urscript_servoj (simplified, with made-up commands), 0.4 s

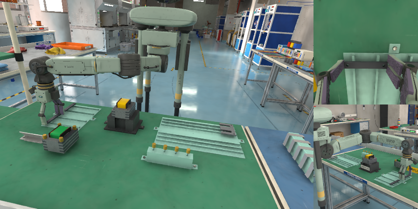R joints 4 100 96 80 79 86 6, 655 -413 18, 0 0 -100, -100 -1 0, 96. Torso joints 613. Base. Camera 1325 186 466, -90 -14 -42, -18 98 6
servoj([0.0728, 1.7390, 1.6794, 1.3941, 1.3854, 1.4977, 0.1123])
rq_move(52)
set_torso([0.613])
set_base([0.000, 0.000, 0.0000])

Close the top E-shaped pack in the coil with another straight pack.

servoj([0.0679, 1.7580, 1.6642, 1.3967, 1.3702, 1.5154, 0.1130])
rq_move(73)
set_base([0.000, 0.000, 0.0001])
